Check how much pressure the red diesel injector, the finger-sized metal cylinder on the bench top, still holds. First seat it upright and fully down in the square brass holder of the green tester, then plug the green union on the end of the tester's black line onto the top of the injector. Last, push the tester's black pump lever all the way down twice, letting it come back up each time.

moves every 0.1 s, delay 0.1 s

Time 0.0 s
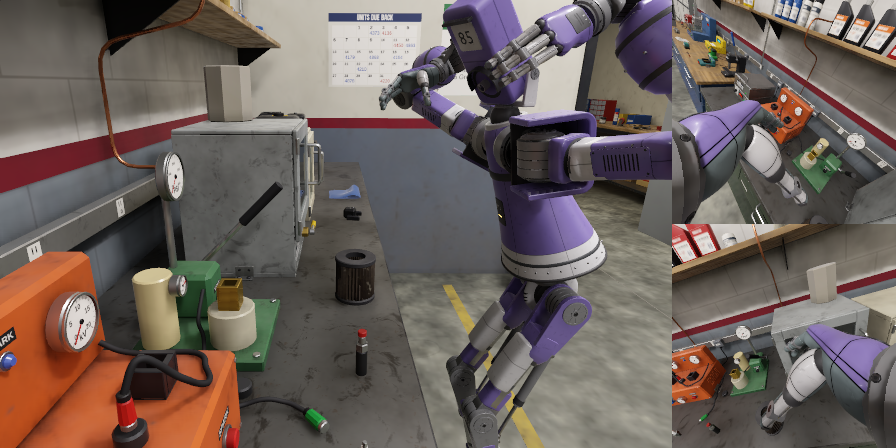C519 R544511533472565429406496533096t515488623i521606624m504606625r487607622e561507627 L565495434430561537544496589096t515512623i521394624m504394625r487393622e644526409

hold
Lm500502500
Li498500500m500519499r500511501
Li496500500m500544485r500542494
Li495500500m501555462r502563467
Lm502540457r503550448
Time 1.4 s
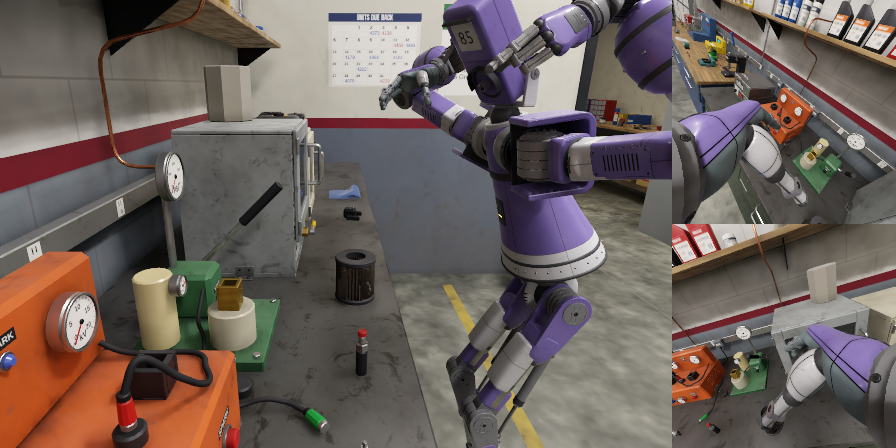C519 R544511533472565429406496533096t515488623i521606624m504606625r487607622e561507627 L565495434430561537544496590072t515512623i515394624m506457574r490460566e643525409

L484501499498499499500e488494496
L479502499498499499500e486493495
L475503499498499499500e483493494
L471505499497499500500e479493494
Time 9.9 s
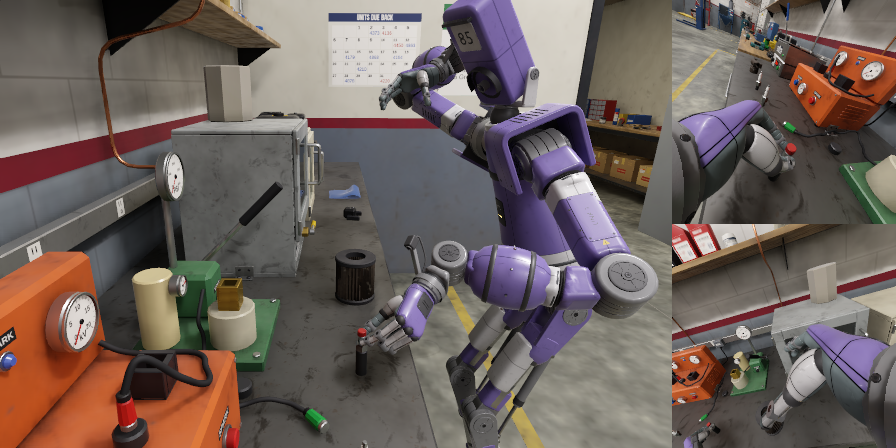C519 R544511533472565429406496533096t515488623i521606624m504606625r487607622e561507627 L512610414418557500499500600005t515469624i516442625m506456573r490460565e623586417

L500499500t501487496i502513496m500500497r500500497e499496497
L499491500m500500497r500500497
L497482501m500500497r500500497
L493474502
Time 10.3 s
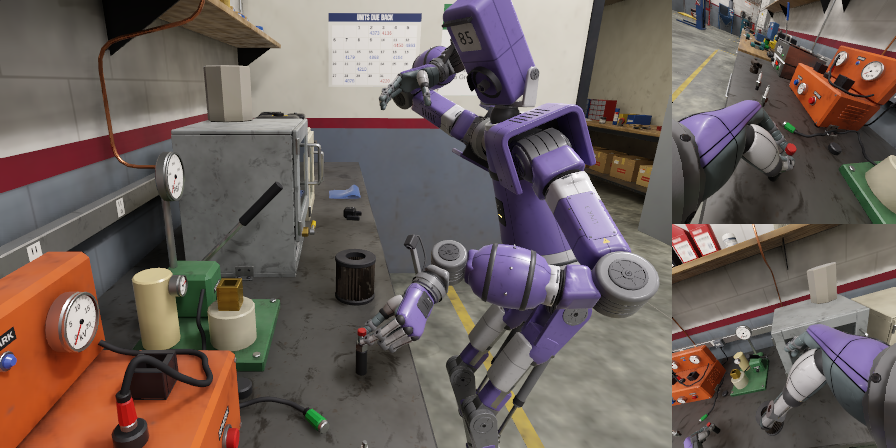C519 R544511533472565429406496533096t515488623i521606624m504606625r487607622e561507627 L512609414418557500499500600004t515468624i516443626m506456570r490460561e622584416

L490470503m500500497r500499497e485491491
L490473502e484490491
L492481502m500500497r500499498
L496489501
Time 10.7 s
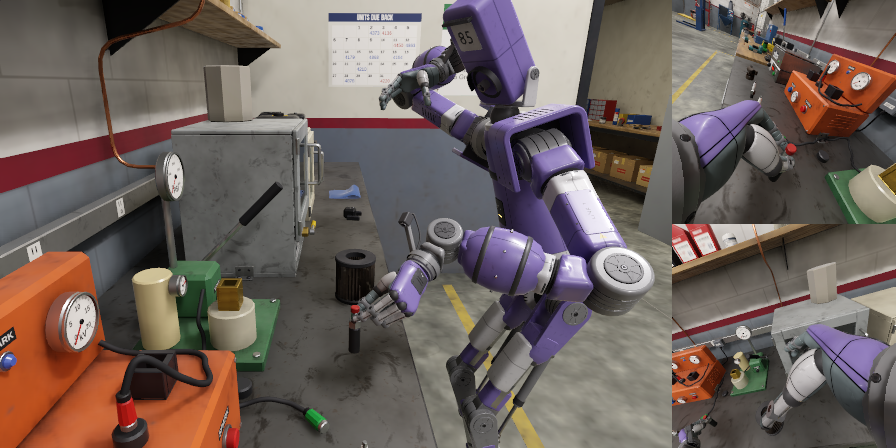C519 R543511533472565429406496533096t515488623i521606624m504606625r487607622e561507627 L509598415418557500499500600004t515468624i516443626m506456566r490459558e617581413

Lt502487496m500500497r500499499
L500500500
hold
L498498501m500499499r500499499
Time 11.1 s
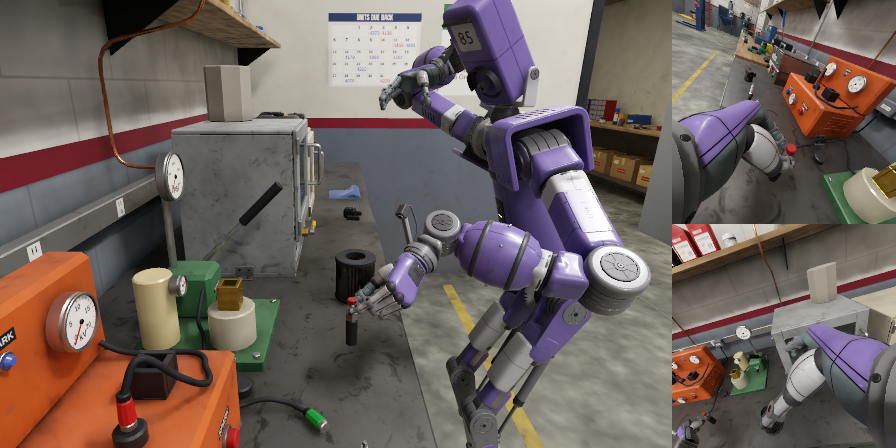C519 R544511533472565429406496533096t515488623i521606624m504606625r487607622e561507627 L508595416418557500499500600004t515468624i516443626m507456563r490458557e615581413

L492490502500501500500
L484481504500502500500
L476471506500503500500
L470464507500503500500e463490496
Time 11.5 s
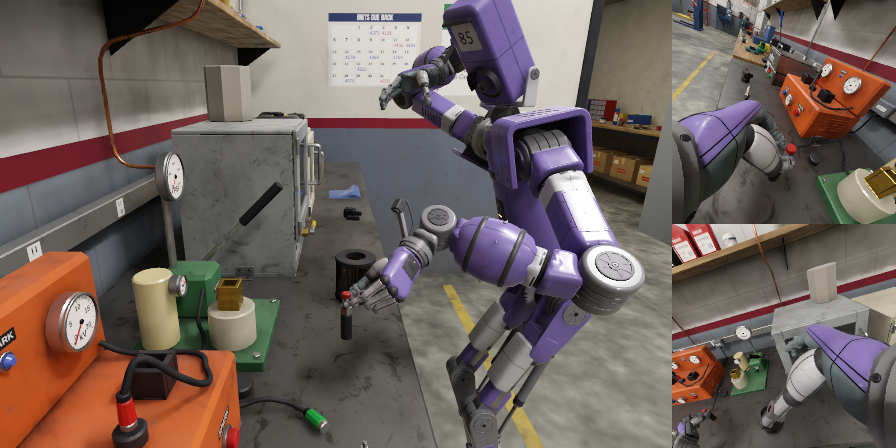C519 R544511533472565429406496533096t515488623i521606624m504606625r487607622e561507627 L504591417418557501501500600004t515468624i516443626m507455562r490457556e611580412

L467462508500503500500e460490498
L464461508500504501500e457492503
L463464509501504501500e456496508
L462465509501504501500e456496512
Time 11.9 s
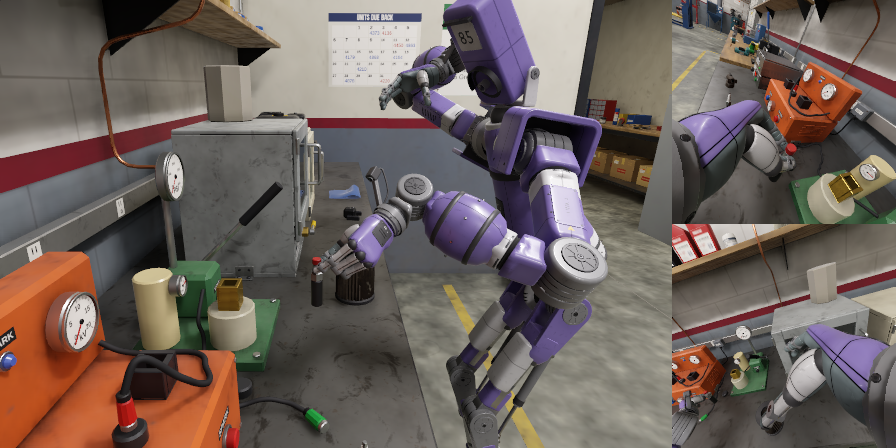C519 R544511533472565429406496533096t515488623i521606624m504606625r487607622e561507627 L490576420418557505506500600004t515468624i516443626m507455562r490457556e593577412

L460469510500505501500e456495515
L457475511500505501500e457494518
L453486512500505501500e460496522
L452497512500504502500e465497523
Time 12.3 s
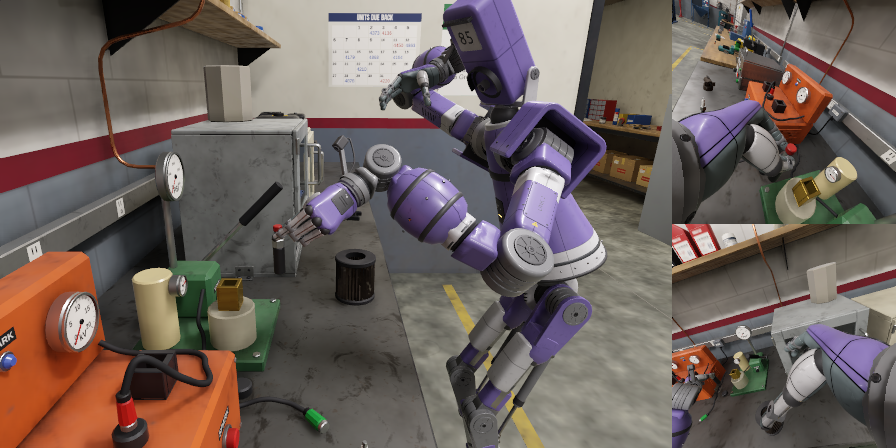C519 R544512533472565429406496533096t515488623i521606624m504606625r487607622e561507627 L473563425419557510512499599004t515468624i516443626m507455562r490457556e574574419

L453508512501504502500
L460515510501503501500
L474518506500502501500
L489519502
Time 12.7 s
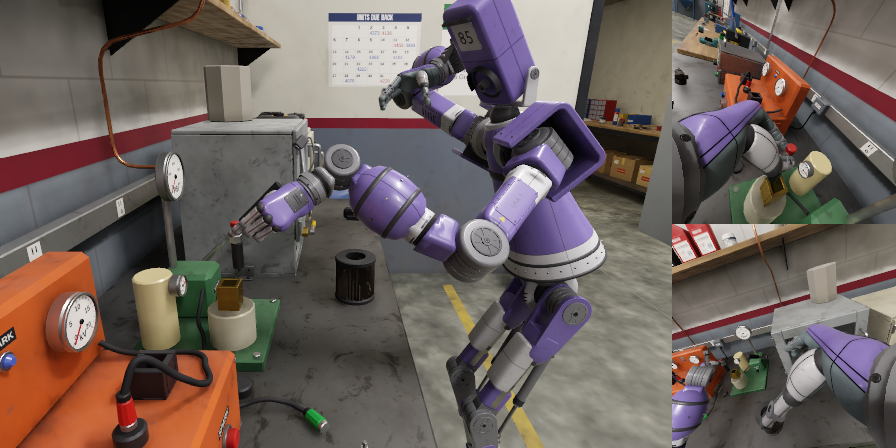C519 R543511533472565429406496533096t515488623i521606624m504606625r487607622e561507627 L453565430419556516518498598004t515468624i516443626m507455562r490457556e561574429

L498513500
hold
L500500500
hold
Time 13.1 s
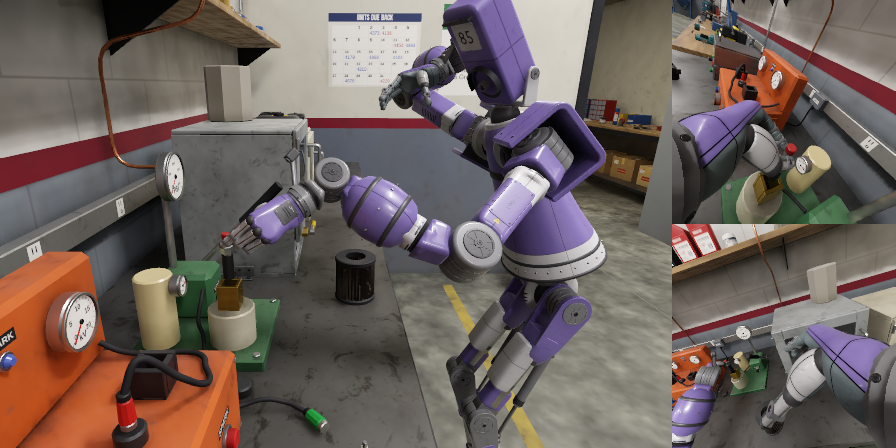C519 R544511533472565429406496533096t515488623i521606624m504606625r487607622e561507627 L450570431419556516518499598004t515468624i516443626m507455562r490457556e560576431

hold
hold
L500506501
L500512502
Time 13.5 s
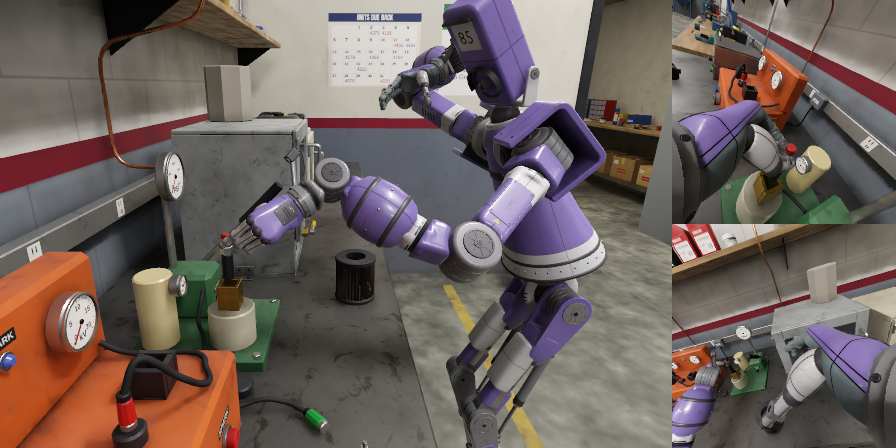C519 R544511533472565429406496533096t515488623i521606624m504606625r487607622e561507627 L450570431418556516518499598004t515468624i516443626m507455562r490457556e560576431

L500516502
L500518501
L500521500e506506499
L500523500
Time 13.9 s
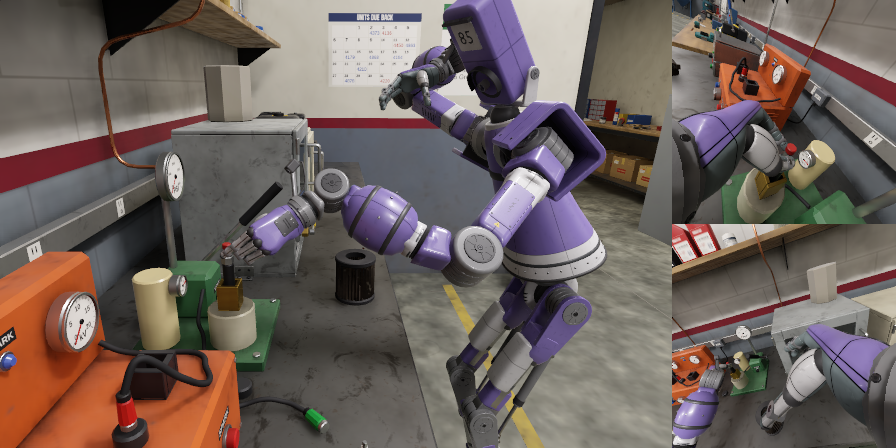C519 R543511533472565429406496533096t515488623i521606624m504606625r487607622e561507627 L450576432418556516518499598004t515468624i516443626m507455562r490457556e562578432

L500519500
L500514501
L500506500
hold
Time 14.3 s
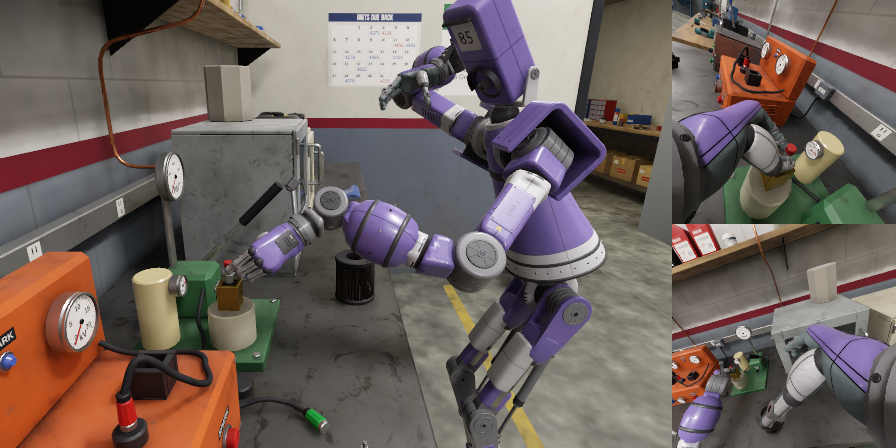C519 R543511533472565429406496533096t515488623i521606624m504606625r487607622e561507627 L450584432418555516518499598004t515468624i516443626m507455562r490457556e564581432

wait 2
L500502500t501490497i501509496
Lt500497499i500503499
Lt500501500i500499500
Li500499500
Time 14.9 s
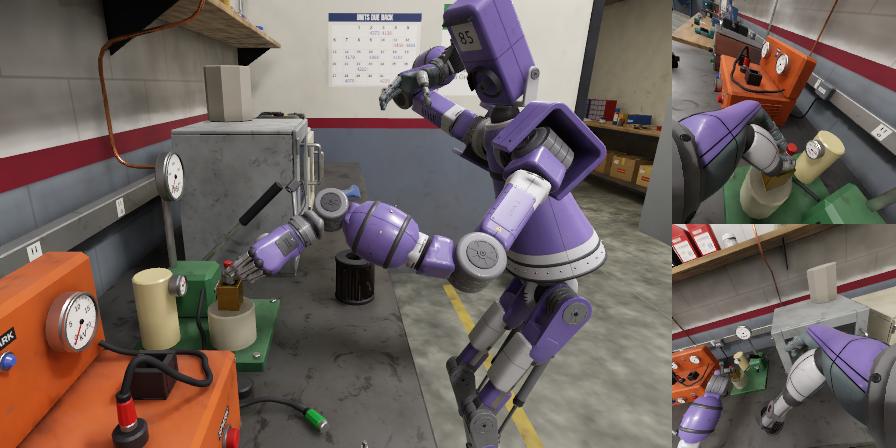C519 R544511533472565429406496533096t515488623i521606624m504606625r487607622e561507627 L450585432418555516518499598005t516469624i516443625m507455562r490457556e564581432

Lt500501500i500498500
L500501500t500502500i500497500
Lt499506500i499492500m500500502r500501502
Lt499512500i499485500m500503504r500501505
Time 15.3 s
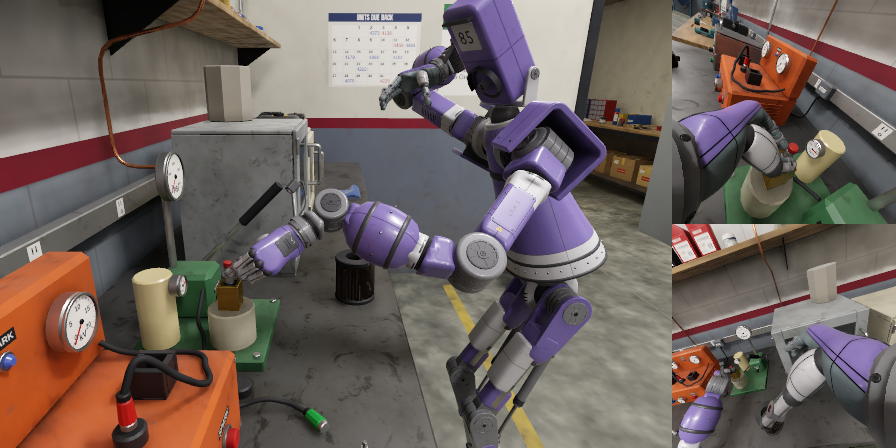C519 R544511533472565429406496533096t515488623i521606624m504606625r487607622e561507627 L450585432418556516518499598009t516472624i516440626m507455562r490457556e564581432

Lt499510500m500501505r500503506
Lt500504500i500494500m500501508r500502506
Lt500498500r500501505
Li500501500m500500505
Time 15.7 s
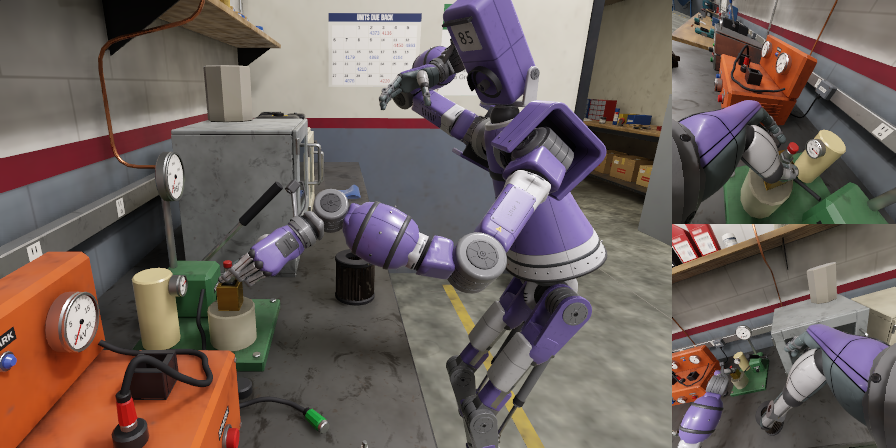C519 R544511533472565429406496533096t515488623i521606624m504606625r487607622e561507627 L450585432418556516518499598024t515481624i515427626m507457570r490460563e564581432

L501499500t500501500i500498500m500500503r500500502
L504496499
L508493498r500500501
L510491498t500504500i500496500
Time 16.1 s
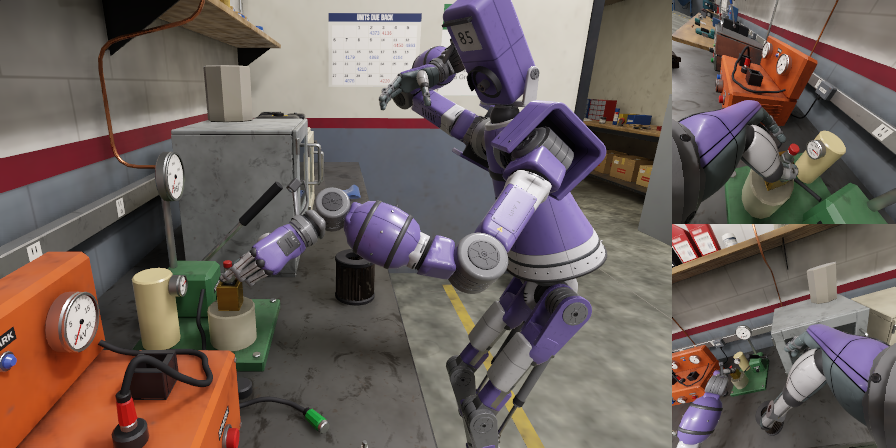C519 R543511533472565429406496533096t515488623i521606624m504606625r487607622e561507627 L451584431418556516518499598025t515481624i515425626m507457574r490460566e564581432

L511490498t500502500i500498500
L512488498t500506500i500494500
L514485497t500502500i500498500
L515482497t500507500i500494500e509493487
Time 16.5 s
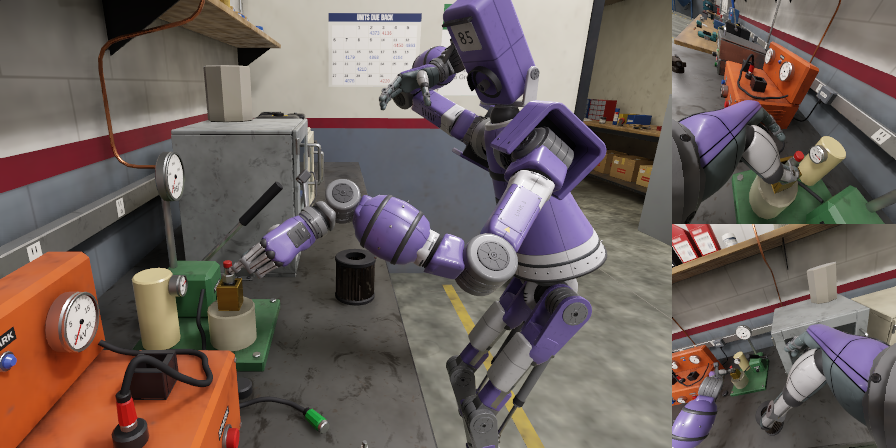C519 R544511533472565429406496533096t515488623i521606624m504606625r487607622e561507627 L456579431418556516518499598031t515485624i515421626m507457574r490460566e567581429

L516479497t500502500i500499500
L515481498t500507500i500494500
L513483498
L508490498t500504500
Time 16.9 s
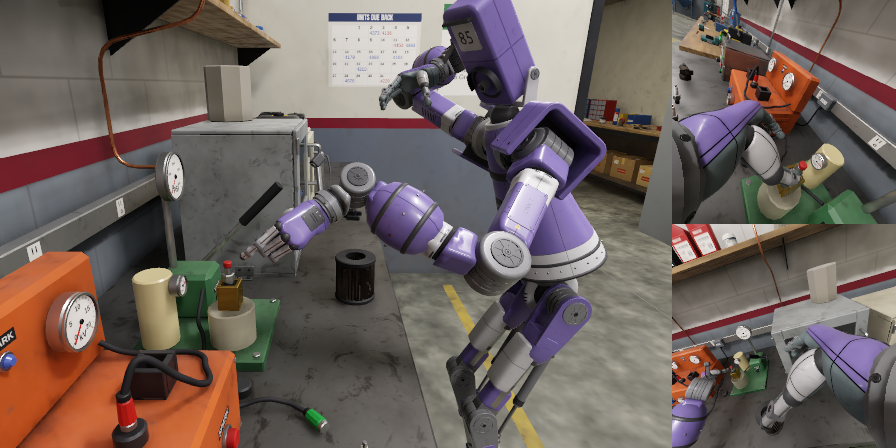C519 R544511533472565429406496533096t515488623i521606624m504606625r487607622e561507627 L463571429418556516518499598039t515491625i515416626m507457574r490460566e570578424

L503497499
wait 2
Li500498500m499500501
Lt500505501i502494501m499499512
Lt500511500i505487500m498486534
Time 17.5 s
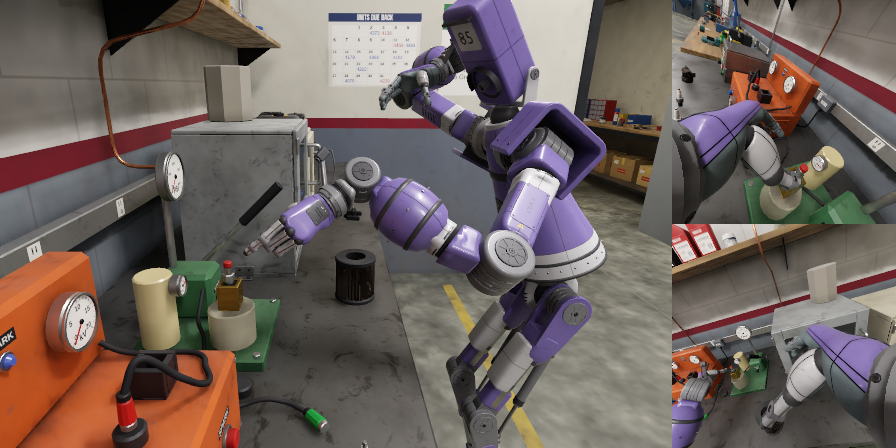C519 R544511533472565429406496533096t515488623i521606624m504606625r487607622e561507627 L464569429418556516518499598043t515493625i515413626m506457574r490460566e571577423

Lt500516499i506485499m499456547
Lt500514498i506488498m501443536
Lm502453514
Lm502476501
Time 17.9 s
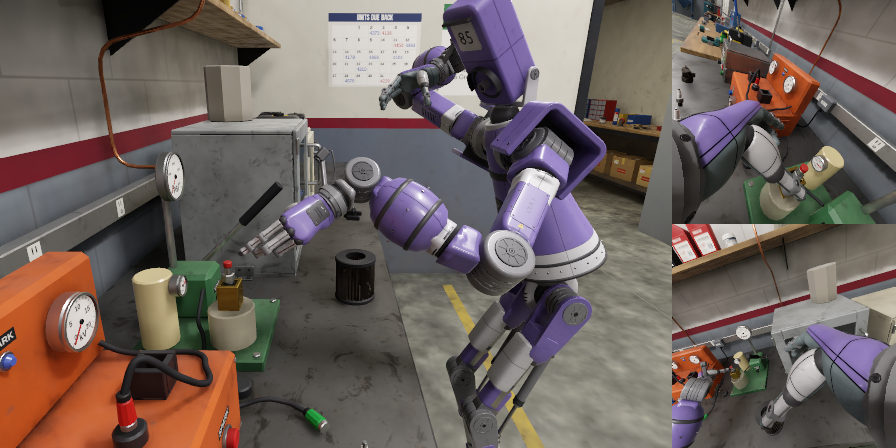C519 R544511533472565429406496533096t515488623i521606624m504606625r487607622e561507627 L464569429418556516518499598087t515509624i521396625m505418624r490460566e571577423

Li501499500
Lm500497500
hold
L501500497499501498500t500498501i500502501m500502500
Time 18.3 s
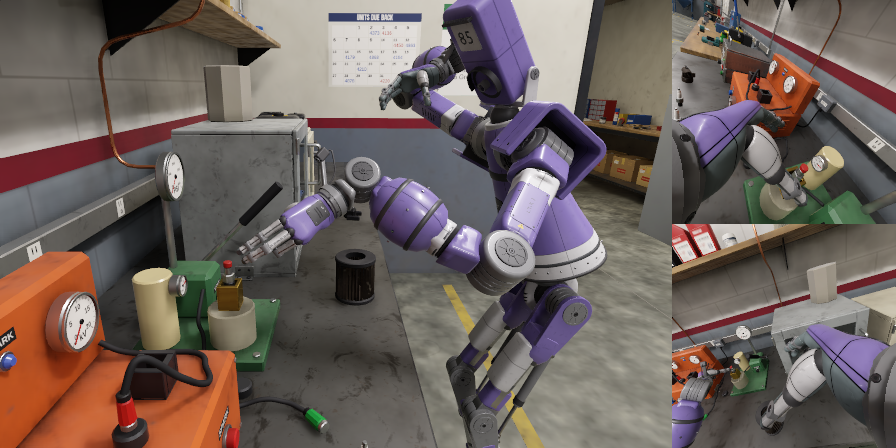C519 R544511533472565429406496533096t515488623i521606624m504606625r487607622e561507627 L464569429418556516518499598096t515512623i524394624m507394625r490460566e571577423

L504499492497503495500
L507498486495505492500t500495501i500505501m500505500
L509498484495505490500t500487503i500508502m500507501r500500499
L510498482495505490500t500497501i501500500m500502500r499500500
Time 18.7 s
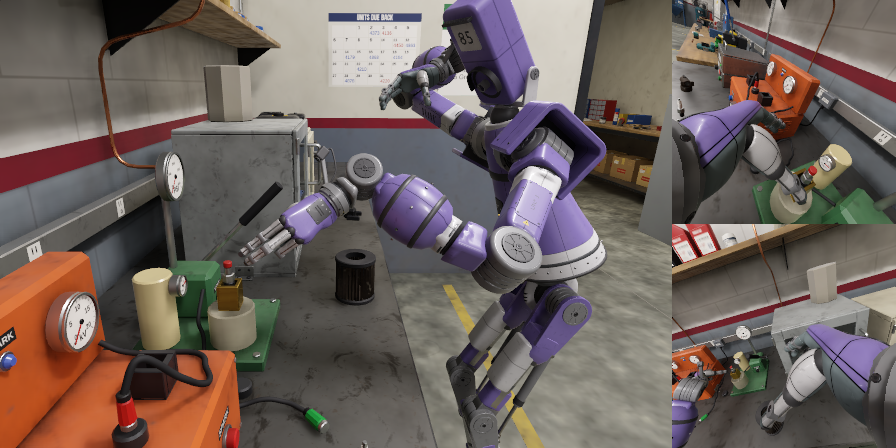C519 R544511533472565429406496533096t515488623i521606624m504606625r487607622e561507627 L467569425424563517523502597095t515509624i523400626m506398625r490460566e573574420

L509499483494506489500t500498500i500498499m500503500r500500501
L509501483494506489500t500501499i500496498m500504500r500500501
L509502482494506489500
L509502482494506489500t500497499i500502498m500505500
